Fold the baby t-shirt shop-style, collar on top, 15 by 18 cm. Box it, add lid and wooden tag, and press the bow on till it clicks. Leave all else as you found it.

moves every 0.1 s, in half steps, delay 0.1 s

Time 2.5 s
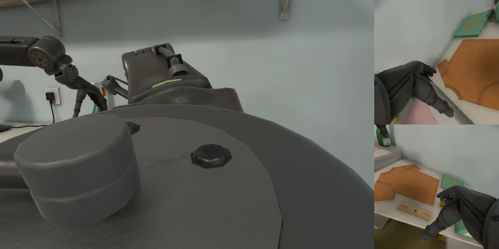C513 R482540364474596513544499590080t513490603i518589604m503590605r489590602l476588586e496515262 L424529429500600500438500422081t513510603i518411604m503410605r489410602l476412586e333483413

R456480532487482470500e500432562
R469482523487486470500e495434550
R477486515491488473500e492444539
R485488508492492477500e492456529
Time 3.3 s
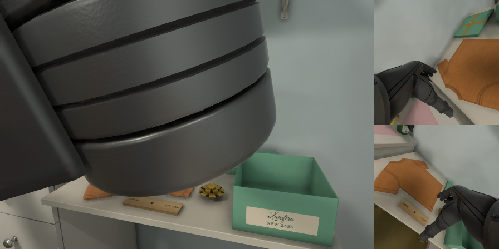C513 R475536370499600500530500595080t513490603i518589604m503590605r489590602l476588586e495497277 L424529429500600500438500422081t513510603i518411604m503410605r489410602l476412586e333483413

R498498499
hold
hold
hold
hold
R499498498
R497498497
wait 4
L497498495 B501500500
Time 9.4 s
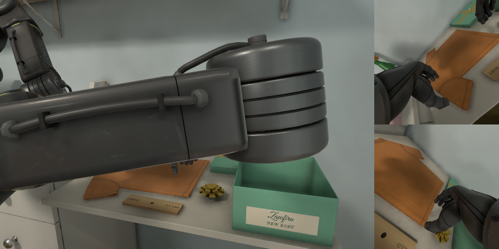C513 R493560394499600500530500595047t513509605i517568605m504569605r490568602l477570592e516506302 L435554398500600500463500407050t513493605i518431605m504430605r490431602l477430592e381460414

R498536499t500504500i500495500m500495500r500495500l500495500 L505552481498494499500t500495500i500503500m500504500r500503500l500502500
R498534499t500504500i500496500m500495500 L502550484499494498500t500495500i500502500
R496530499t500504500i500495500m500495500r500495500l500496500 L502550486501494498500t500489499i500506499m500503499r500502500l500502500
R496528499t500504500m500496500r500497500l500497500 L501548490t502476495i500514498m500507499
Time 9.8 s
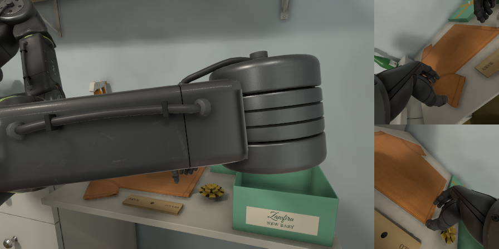C513 R494567394500600500530500595036t513514605i517562605m504563605r490562602l477565592e516510303 L436564395500600500468500405039t513486604i518435605m504435605r490435602l477432592e394466412

R498526499t500505500i500497500m500496500r500497500l500496500 L500544492500496500500t500499500i500501500m500501500r500501500l500502500e542528491
R498522499t500505500 L500538494m500500501
R498518499t500505499i500497499 L497532495
Rt501516496i500491498m500495499 L497520495
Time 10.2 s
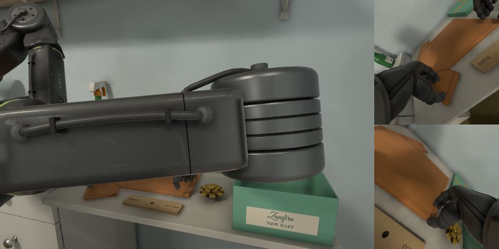C513 R494571394500600500530500595028t513518605i517559605m504559605r490560602l477561592e517511303 L436570394500600500469500405032t513482604i518438605m504437605r490435602l477434592e400470411

Rt500504500i500498500m500499500
Rt500498501i500502501m500501500 L498502499
hold
hold
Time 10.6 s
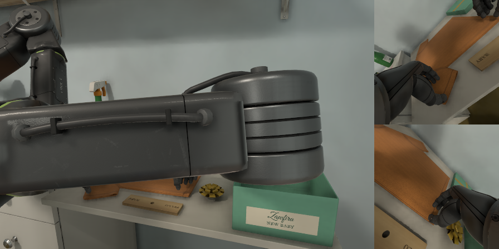C513 R494572394500600500530500595023t513522604i517557605m504558605r490559602l477561592e517512303 L436572394500600500469500405036t513485604i518437605m504436606r490435602l477434592e402472411

hold
hold
Rt500499500
L496498501
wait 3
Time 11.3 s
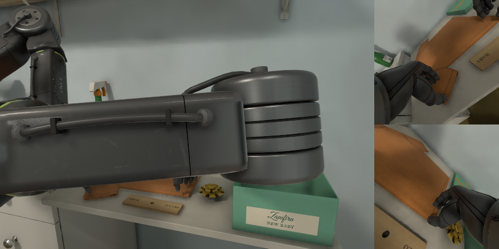C513 R494572394500600500530500595026t513520605i517558605m504559605r490559602l477561592e517512303 L436572394500600500469500405036t513485604i518437605m504436606r490435602l477434592e401472411

R498502499 L496502499
R498504499 L494504500
R498508499 L491508502
R498510501 L489510501
R498512501 L491510502
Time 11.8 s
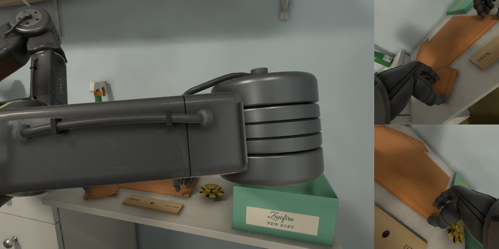C513 R494573394500600500530500595026t513520605i517558605m504559605r490559602l477561592e517513304 L435573394500600500469500405036t513485604i518437605m504436606r490435602l477434592e402472412

R498512499 L492512500e505518514
R496512499 L494512500e506520516
R496512499 L496512501
R498510499 L498510501
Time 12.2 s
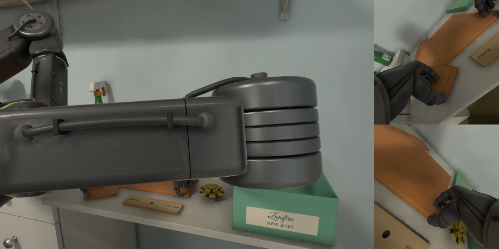C513 R494576394500600500530500595026t513520605i517558605m504559605r490559602l477561592e517514304 L435575394500600500469500405036t513485604i518437605m504436606r490435602l477434592e403475414

R498508499 L498510499
hold
hold
hold
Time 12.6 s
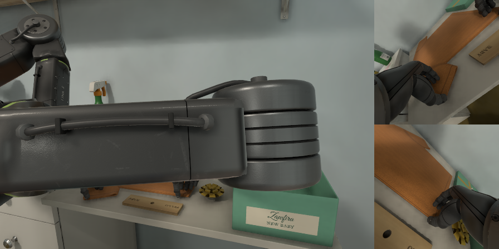C513 R494577394500600500530500595026t513520605i517558605m504559605r490559602l477561592e517514304 L435577394500600500469500405036t513485604i518437605m504436606r490435602l477434592e404476414

hold
R498500499 L498500499
R498502499 L498502499
hold
R498502499 L498502499e499514512
L498502499e496514514
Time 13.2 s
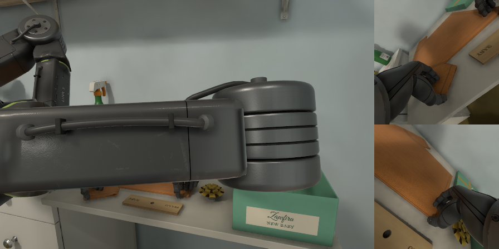C513 R494577394500600500530500595026t513520605i517558605m504559605r490559602l477561592e517514304 L435577394500600500469500405036t513485604i518437605m504436606r490435602l477434592e404477414

Ri501501500e498496506
hold
hold
hold
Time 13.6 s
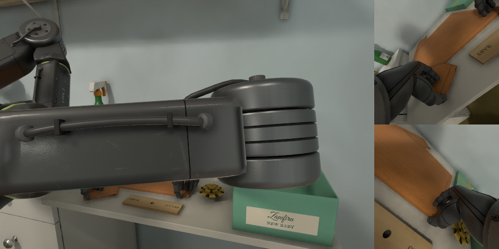C513 R494578394500600500530500595026t513520605i518558605m504559605r490559602l477561592e517514304 L435577394500600500469500405036t513485604i518436605m504437605r490435602l477434592e403478415

hold
Rt500504499i500499500m500499500r500495500l500496500 L498502501t500495500i500502500m500502500r500505500l500505500
R498502501t501515496i500493498m500497499r500494500l500494500 L497502503t501482497i500509499m500505499r500507500l500506500
R499502504t503529489i499485496m500493498 L498502506t503468489i500517496m500509497
R499502504t505537480i499479492m500489496 L498502506t505460479i499524492m500514495r500505500l500505500
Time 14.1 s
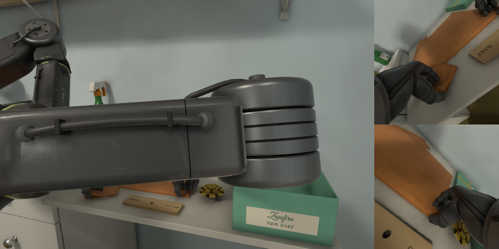C513 R494578394500600500530500595015t513528603i518555604m504557604r490555602l477557592e517514305 L435577395500600500469500405023t513475603i518441605m504440605r490440602l477439592e403478415

R499500504t504529483i499482493m500490497r500498500l500498500 L500502506t504471483i499519493m500512496r500505500l500506500
Rt503518489i499485494m500492498r500496500l500496500 Lt503482490m500509498r500506500l500506500
R499498504t503516490m500495499r500496500l500496500 L501498504t503485493m500506500r500505500l500505500
R499500504t499483508i502504502m500504504r500499500l500499500 L500498506t503484491i500518494m500506499r500504500l500504500
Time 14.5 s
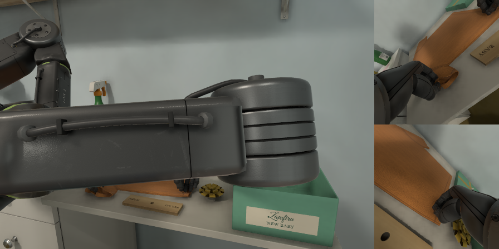C513 R494578395500600500530500595000t513545597i513549603m503547602r490550602l477552592e517514305 L435578396500600500469500405000t514457597i517447604m503450603r490448602l476446592e403478416

R499500504t500487507m500505503r500498500l500498500 L500500506t503484491m501507499r500504500l500504500
R499500504t501495503i504499500m500502501r500498500l500498500 L498500506t504482489i500521492m501508497r500504500
R499500504t500493503i502499501m500500501r500499500l500499500 L498500506r500504500l501503500
R498500506t501504499i500499500m500499500r500498500l500498500 L500502506t504480487i501522491m500509497l501503500
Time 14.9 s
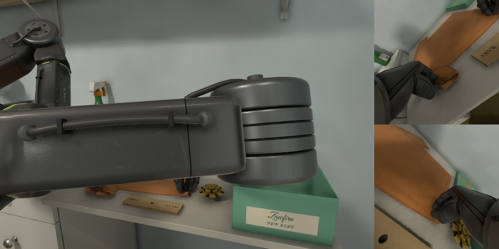C513 R494578395500600500530500595001t513536603i517550604m503549604r490549602l477550592e517514306 L435578396500600500469500405000t513457598i515447605m504451604r490452602l476450592e402478416

R498500506t502516493i500493498m500496499 L500502506t505478485i501524490m500509496r500502500
Rt505531481i499486493m500492496r500498500l500498500 L500502506t505477485m501510496
R499500504t506532477i499483491m500491496 L500502506t505477484i501525489r500501500l500501500
R499500504t506528480i499482491r500499500l500499500 Lt504476483m501509496r500502500l500502500
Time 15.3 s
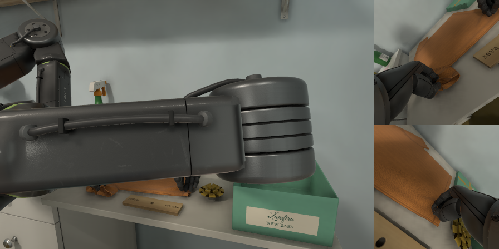C513 R494578396500600500530500595000t513545599i517548604m503545603r490547602l477549592e517514307 L435577398500600500469500405000t515457599i518448605m504454603r490454602l477452592e401478417

Rt506524482r500499500 L499502504i498526488
Rt500487508i499501502m501501503r500495500l500495500 Lm500509496
Rt500485510i499503503m501500503l500494500 Lt504475483r500501500l500501500
Rr500495500
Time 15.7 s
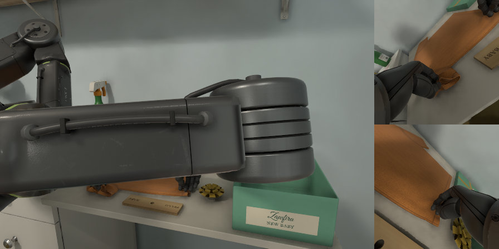C513 R494578396500600500530500595000t512550599i519546604m503543604r490543602l476544592e517514307 L436577398500600500469500405000t515457599i518447606m503454604r490456602l477454592e401478417

Rt501490505i499498501m500497501r500495500l501495500 Lt504475482m501509495r500501500l500501500
Ri499496500m500496500 Lt504475482i499527487
Rt501491504i499495500m500496500 Lm501510495
Ri499494499
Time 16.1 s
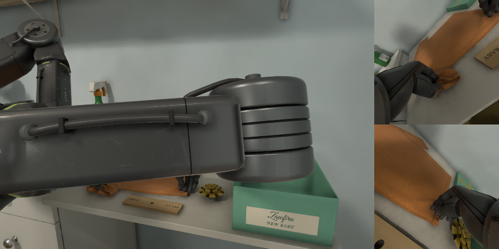C513 R494577396500600500530500595000t512549601i518545606m503541605r490539602l477540592e517514307 L436577398500600500469500405000t515457599i518447606m504454604r490457602l477455592e401478417

Ri499494498
R498500499t502504499i499491497m501496498 L498500499500500500500
Rt505520489i498483492m501492495
Rt508532476i496475486m502488492
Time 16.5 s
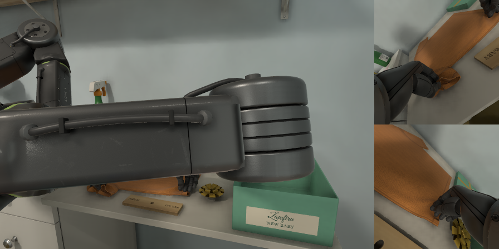C513 R494577397500600500530500595000t512548602i519545606m503539606r490538602l477539592e517514307 L436577398500600500469500405000t515457599i518447606m504454604r490457602l477455592e401478417

Rt508534473i496473485m501487492
hold
Rt508530476i496476487m501491495
Rt508525479
